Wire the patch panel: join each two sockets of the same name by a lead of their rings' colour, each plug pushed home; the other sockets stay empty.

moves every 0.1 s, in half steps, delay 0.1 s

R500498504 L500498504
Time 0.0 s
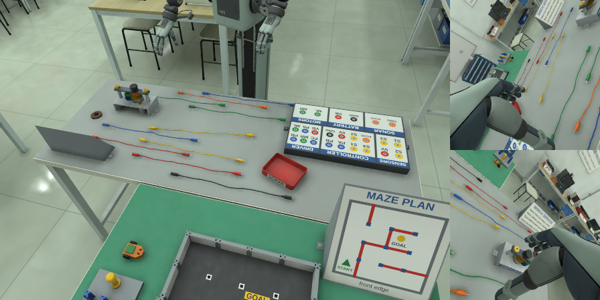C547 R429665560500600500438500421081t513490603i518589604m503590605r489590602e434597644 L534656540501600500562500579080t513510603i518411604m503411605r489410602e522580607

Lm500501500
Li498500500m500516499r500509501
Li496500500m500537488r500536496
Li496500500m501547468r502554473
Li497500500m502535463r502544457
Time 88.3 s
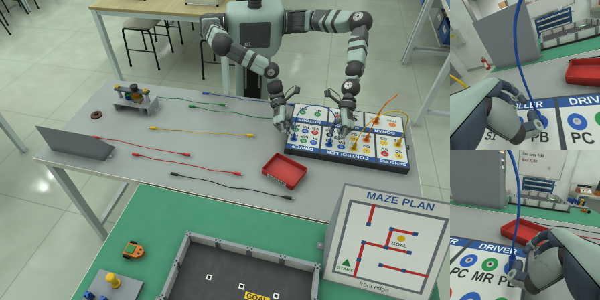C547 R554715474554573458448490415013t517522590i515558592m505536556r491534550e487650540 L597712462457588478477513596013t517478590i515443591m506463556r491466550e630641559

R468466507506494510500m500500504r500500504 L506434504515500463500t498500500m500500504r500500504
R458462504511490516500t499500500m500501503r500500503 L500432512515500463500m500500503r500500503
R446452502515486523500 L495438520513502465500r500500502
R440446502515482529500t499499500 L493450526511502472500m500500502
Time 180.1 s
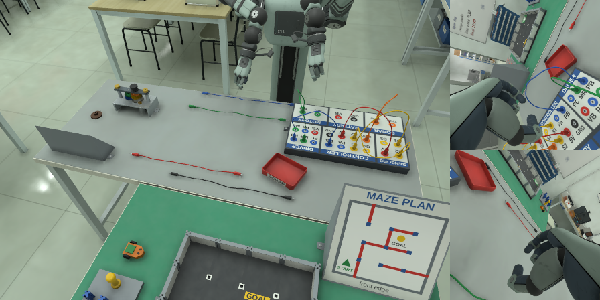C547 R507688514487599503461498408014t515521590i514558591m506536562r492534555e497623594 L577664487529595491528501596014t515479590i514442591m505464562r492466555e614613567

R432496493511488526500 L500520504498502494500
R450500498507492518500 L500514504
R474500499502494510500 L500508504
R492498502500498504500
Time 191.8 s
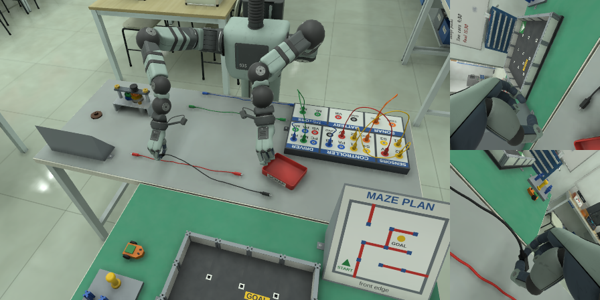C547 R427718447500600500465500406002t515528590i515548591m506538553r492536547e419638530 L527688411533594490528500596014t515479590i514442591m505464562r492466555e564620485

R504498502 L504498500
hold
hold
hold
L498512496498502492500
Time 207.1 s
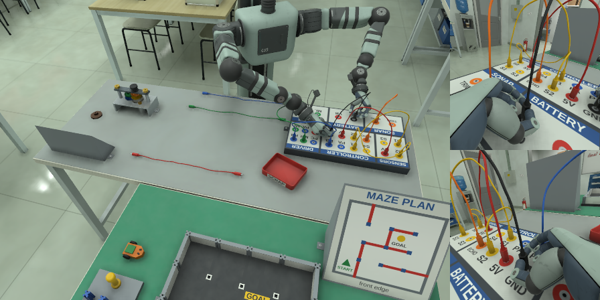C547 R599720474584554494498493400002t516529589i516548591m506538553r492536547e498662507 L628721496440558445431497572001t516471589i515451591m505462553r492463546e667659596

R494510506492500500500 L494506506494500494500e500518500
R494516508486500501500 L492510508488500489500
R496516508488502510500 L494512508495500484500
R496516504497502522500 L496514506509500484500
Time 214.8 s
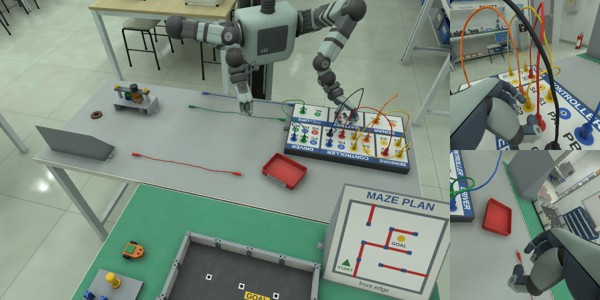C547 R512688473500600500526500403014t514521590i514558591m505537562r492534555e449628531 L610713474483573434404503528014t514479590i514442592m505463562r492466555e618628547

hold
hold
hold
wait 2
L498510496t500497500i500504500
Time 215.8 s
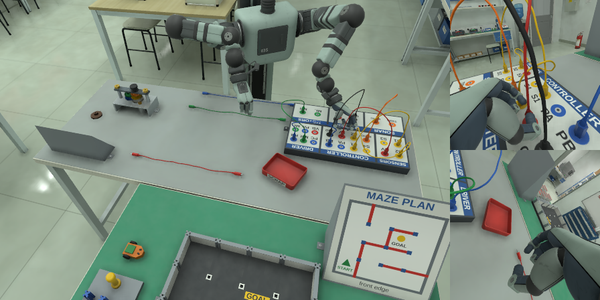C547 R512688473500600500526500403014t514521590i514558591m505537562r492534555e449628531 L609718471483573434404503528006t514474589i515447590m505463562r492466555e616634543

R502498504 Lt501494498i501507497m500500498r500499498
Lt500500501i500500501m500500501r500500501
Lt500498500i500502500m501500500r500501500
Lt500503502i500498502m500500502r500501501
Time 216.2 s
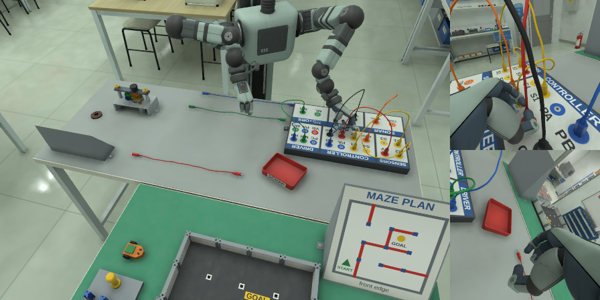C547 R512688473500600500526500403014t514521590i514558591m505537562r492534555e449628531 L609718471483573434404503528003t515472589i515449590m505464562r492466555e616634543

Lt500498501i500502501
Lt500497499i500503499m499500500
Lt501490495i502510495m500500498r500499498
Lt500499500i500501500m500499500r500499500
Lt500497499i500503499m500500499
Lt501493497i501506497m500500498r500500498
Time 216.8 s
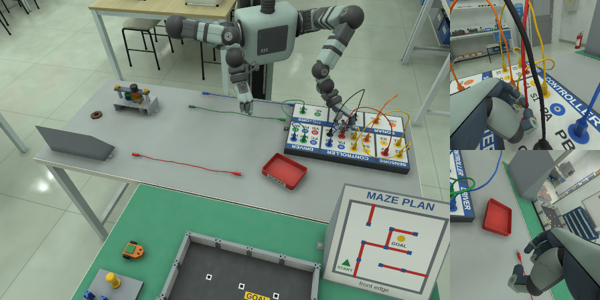C547 R512688473500600500526500403014t514521590i514558591m505537562r492534555e449628531 L609718471483573434404503528000t515469589i516453590m505463562r492466555e616634543

L500500502
L500504502i501506497m500500497
L500510502t500495498i500505498m500500497r500500498
L500516504500502502500t500496499i500504499r500500498
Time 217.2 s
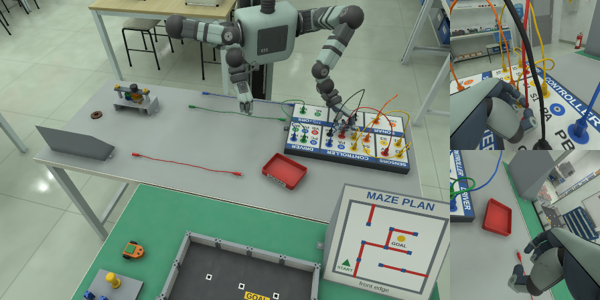C547 R512688474500600500526500403014t514521590i514558591m505537562r492534555e449628531 L609718471483573434404503528000t515469589i516453590m505463559r492466552e616634543

L500522506t500497499m500500497r500500498
L502524506i501503499r500500498
L500526508t499499500i500502500m500500498r500499498
L500526508
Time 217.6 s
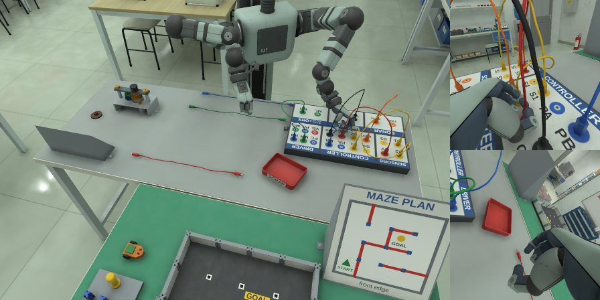C547 R512688474501600500526500403014t514521590i514558591m505537562r492534555e449628531 L609719470482572433404503529000t516469589i516453590m505463555r492466550e617635543

Lt499497500i500503500
Lt499496499i500504499m500499499r500499499
hold
L500522508
L500510510t498497500i500503500m500500501r500501501
L500498510t498500501i500499501m500501503r500501504
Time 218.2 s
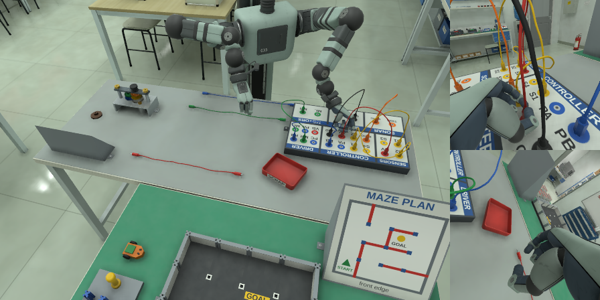C547 R512688473501600500525500403014t514521590i514558591m505537562r492534555e449628531 L609719470482572433404503529000t516468589i516453590m505462554r492464548e617635543

L500496508t498503502i499497502m500501507r500500505
L500496510t498504501i499496501m500500504r500501505
L503484518t499508501i499493501m500500502r500501504
L507468528t499512500i499490500m500500502
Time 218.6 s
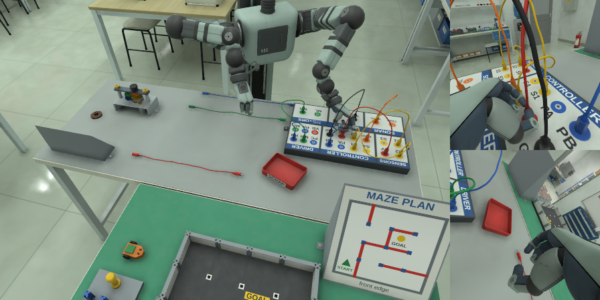C547 R512688473500600500526500403014t514521590i514558591m505537562r492534555e449628531 L609718472482573434404502529004t515472590i515448592m505463559r492466554e617633544

L512442546t499508500i499493500m500500502
L517422561502500500500t500503500m500500503
R504498498498500502500 L514410557508506498500
R508498494498500504500 L512410544514514495500
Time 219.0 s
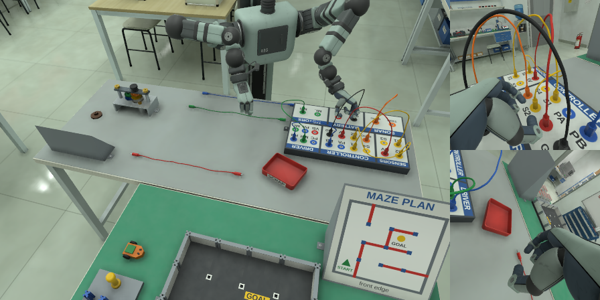C547 R512688473500600500526500403014t514521590i514558591m505537562r492534555e449628531 L612706481482574435404502529015t514480590i514441592m505463562r492466555e621625550

R511500488498500506500 L507418524522520491500
R513500481498500508500 L504426508528524489500
R513500479496500508500 L502430500528526489500e518474547
R511500482498500508500 L502430498527526487500
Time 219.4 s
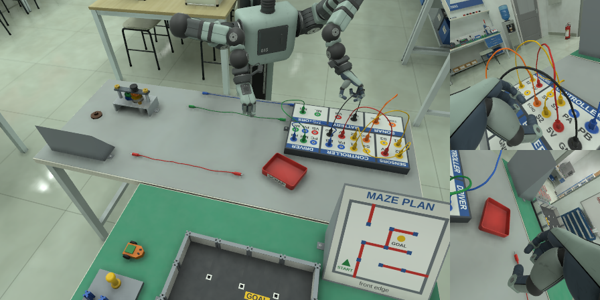C547 R514688469495600498525500403014t514521590i514558591m505537562r492534555e455626528 L613688486478586453411502546014t514479590i514441592m505463562r492466555e628611568

R511498484498500506500 L502430500525526485500
R511496484498500506500 L500428500525526485500
R509498486496500506500 L500428500525526483500
R509500486496500506500 L502432500523526481500
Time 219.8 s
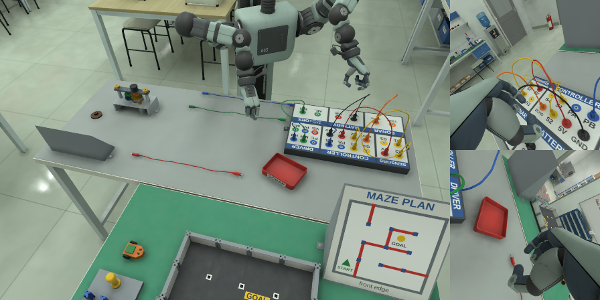C547 R516688466491600498525500403014t514521590i514558591m505537562r492534555e459625526 L613675486480594471420502560014t514479590i514441592m505463562r492466555e627607573

R511500484498500506500 L506436498523524481500
R511498484498500506500 L512444494523524481500
R511498486498500506500 L521454487521526479500
R509498488498500506500 L531468481519526477500
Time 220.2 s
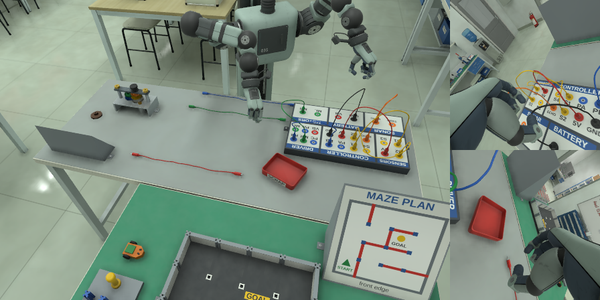C547 R518688461486599496526500403014t514521590i514558591m505537562r492534555e466623524 L616662484492599492434501575014t514479590i514441592m505463562r492466555e618602573

R508500490498500504500 L541480474519526477500
R508500490498500504500 L549492470519526475500
R509498486498500506500 L551502468517526475500
R515498479496500508500 L547512470515526475500
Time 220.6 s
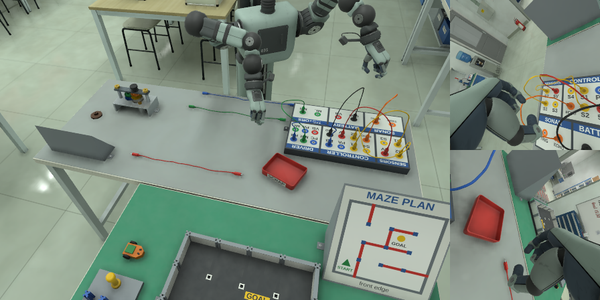C547 R519688459483598495525500403014t514521590i514558591m505537562r492534555e469623523 L624659479507600504448500585014t514479590i514441592m505463562r492466555e613604569

R523498463495500514500 L537526478513526473500
R530498451495500518500 L523538487511524474500
R532498451495500518500 L514542493509520480500
R526498461495500514500 L506534500505514484500
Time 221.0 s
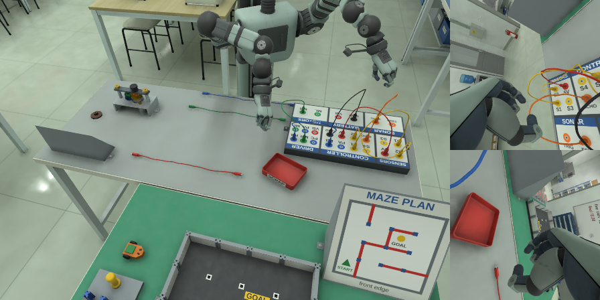C547 R524688450472596493525500403014t514521590i514558591m505537562r492534555e481622520 L632665475527596510464500593014t514479590i514441592m505463562r492466555e610607563

R515498479496498508500 L500518504502508492500
L496504504
L498498504500500500500
R498498502
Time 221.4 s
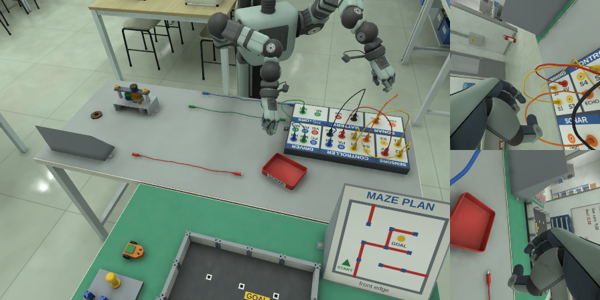C547 R526687445467594491526500404014t514521590i514558591m505537562r492534555e489623518 L632669474532594510469500595014t514479590i514441592m505463562r492466555e610608562

B500499499
B501495493
B503488481
B504478466
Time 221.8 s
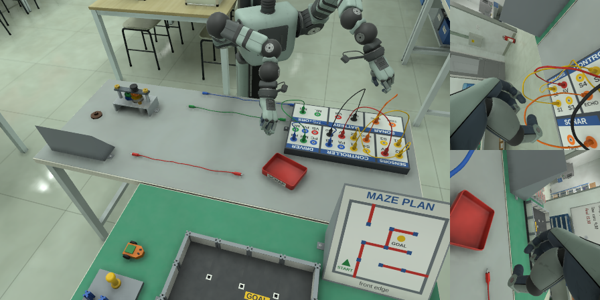C547 R524687445467594491525500403014t514521590i514558591m505537562r492534555e488623518 L630669473532594510470500595014t514479590i514441592m505463562r492466555e609608561

B506469452
B507462440
L490496500 B507456432
B507453427
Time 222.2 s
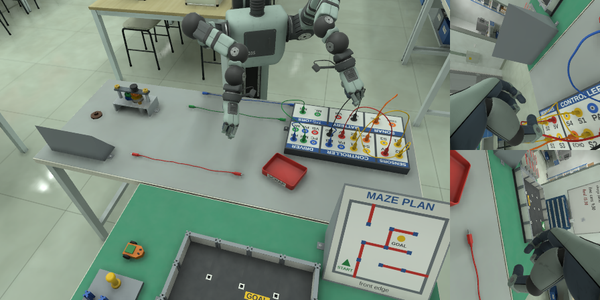C547 R479688443466594497508500400014t514521590i514558591m505537562r492534555e457624522 L589669452534594505487500599014t514479590i514441592m505463562r492466555e583608542

B508451424
B508451424
B507453427
B506457433
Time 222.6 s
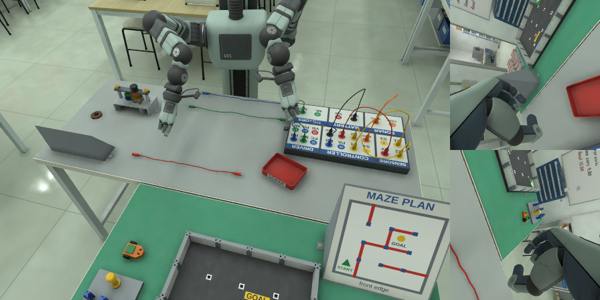C547 R432687451466594504488500401014t514521590i514558591m505537562r492534555e429623531 L541669439534594498506500600014t514479590i514441592m505463562r492466555e557608530

B506464442
B505471454
B504479467
B502488481
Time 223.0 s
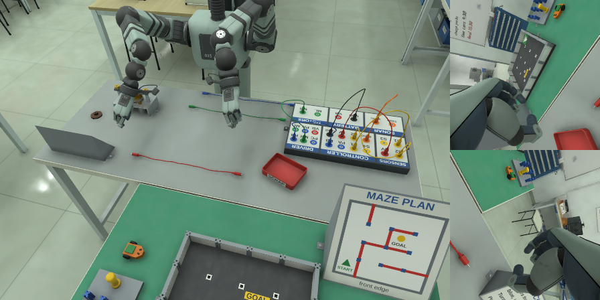C547 R393688465468594509473500404014t514521590i514558591m505537562r492534555e402623545 L499668435534594492522500598014t514479590i514441592m505463562r492466555e528608522

hold
hold
hold
hold
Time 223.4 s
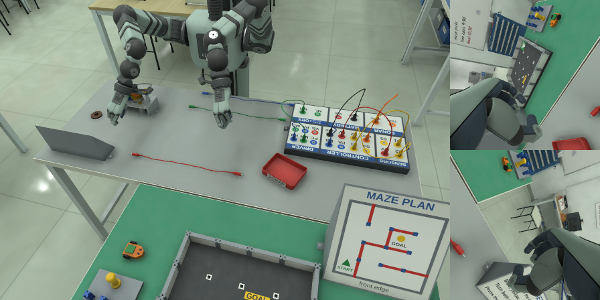C547 R390687467467594510471500404014t514521590i514558591m505537562r492534555e397623548 L495669435533594492524500597014t514479590i514441592m505463562r492466555e522608521

hold
hold
hold
hold
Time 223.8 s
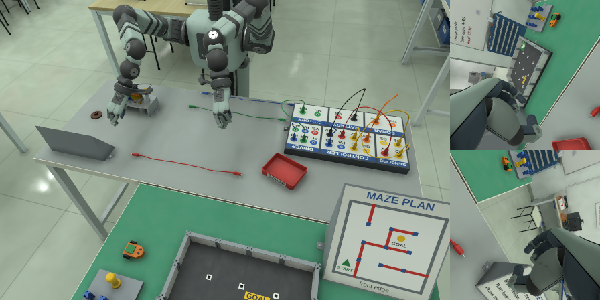C547 R389687467468594510471500404014t514521590i514558591m505537562r492534555e397623549 L494669435533594492524500597014t514479590i514441592m505463562r492466555e522608521

hold
R514506495502500508500 L514512497498500494500
R522518489505500518500 L524532493497502486500
R522540489507500524500 L522568491495502478500
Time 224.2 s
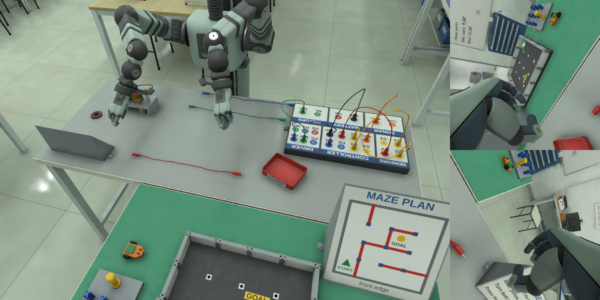C547 R391688466464593511471500404014t514521590i514558591m505537562r492534555e399624547 L496670435536593491524500597014t514479590i514441592m505463562r492466555e522608521

R516556493507500526500 L514598493493502474500
R508564496507498528500 L508612498493502472500
R506564498507498526500 L504612502493502472500
R506564500507500526500 L504614502493502472500
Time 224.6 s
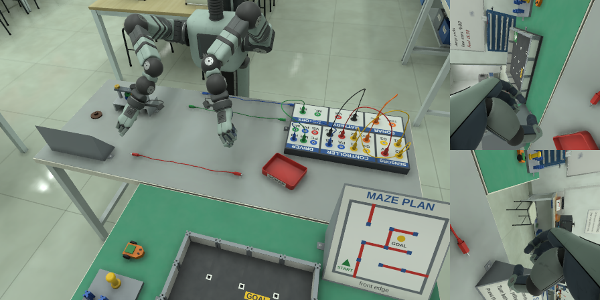C547 R393701464446582516472500404014t514521590i514558591m505537562r492534555e411631537 L499693433554583486526500597014t514479590i514441592m505463562r492466555e513617514

R508566502507500526500 L506614502493502472500
R508568500505498520500 L506604500493500478500
R504568500503498514500 L504592500495500486500
R502558502500500508500 L502572502
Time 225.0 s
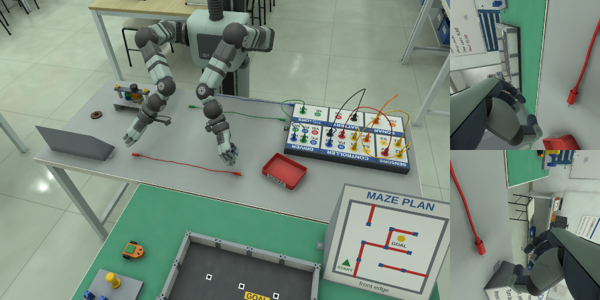C547 R394715464434573519472500404014t514521590i514558591m505537562r492534555e419642531 L501715432566573482526500597014t514479590i514441592m505463562r492466555e502633508

R502546504 L500550504
R500524504 L502524502
R500508504
L500498502
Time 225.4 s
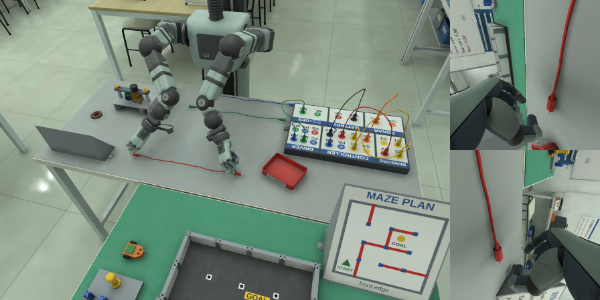C547 R394722464433572519472499404014t514521590i514558591m505537562r492534555e420646529 L501722432567572482526500596014t514479590i514441592m505463562r492466555e501638507

hold
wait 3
L500496504
R500498504
hold
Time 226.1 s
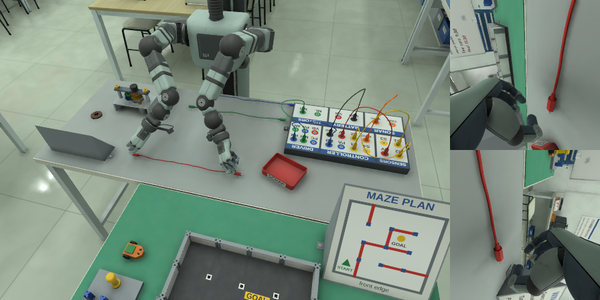C547 R394722464433572519472500404014t514521590i514558591m505537562r492534555e420646529 L501722433567572482526500596014t514479590i514441592m505463562r492466555e501638507

L500498502
hold
R498508502 L500510502500500498500
R498526502502500500500 L502528502
R498540502 L502540502
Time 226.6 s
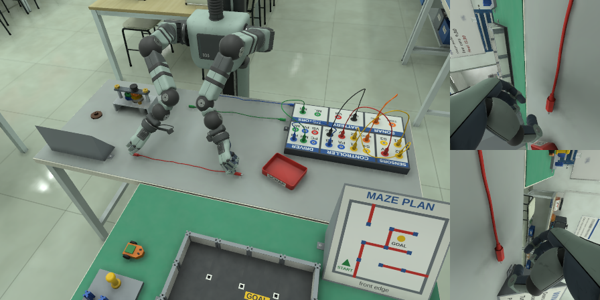C547 R394724464433572519472500404014t514521590i514558591m505537562r492534555e420648529 L501725433567572482526500596014t514479590i514441592m505463562r492466555e500640506

R498544502e500542492 L502544500
R500538502 L502538500498502500500
R500528502 L502528502
R500514502 L500514504
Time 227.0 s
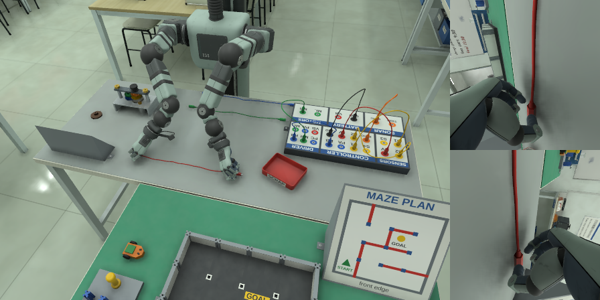C547 R393732464433572520472501404014t514521590i514558591m505537562r492534555e420653528 L501732432567572481527500596014t514479590i514441592m505463562r492466555e499645505

L500506504
hold
Rt500499500 Li500501500
R500500502
Lt500501501
Rt501499501i500501501
L502502504t501501501
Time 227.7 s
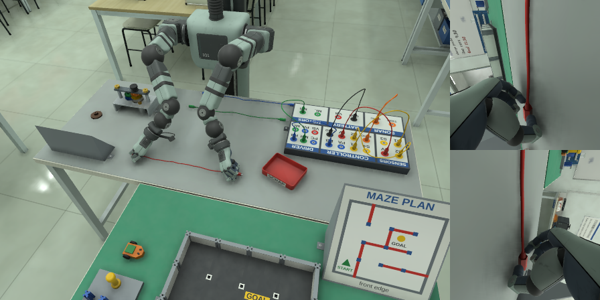C547 R393733464433572520472500404014t514520590i514558591m505537562r492534555e420655527 L501733432567572480527501596014t514479590i514442591m505463562r492466555e499647505

R500502502t501501501i500499501 Lt501499500i500502500
Rt501505500i501495500 Lt501495500i501505500
L502502504
Ri501495500 Li501505500
Ri500495500 Li501505500
Rt500502500i500495500 Li500505500
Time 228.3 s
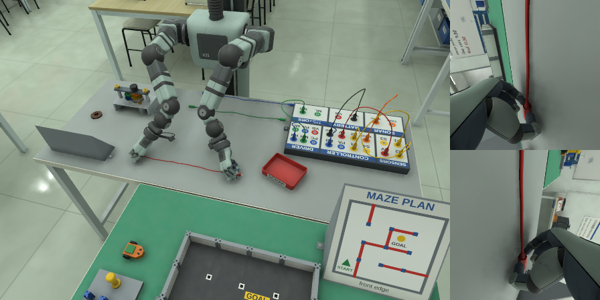C547 R393733464433572520472500404008t514524590i515554591m505537562r492534555e421655527 L501733432567571480527501596008t514475590i515446591m505463562r492466555e499647505

Ri500495500 Lt500498500i500505500
Rt500502500i500495500 Lt500498500i500505500
Rt500503500 Lt500501500i500501500
Rt501501499i501497499 Lt501495497i501506497m500500499r500500499
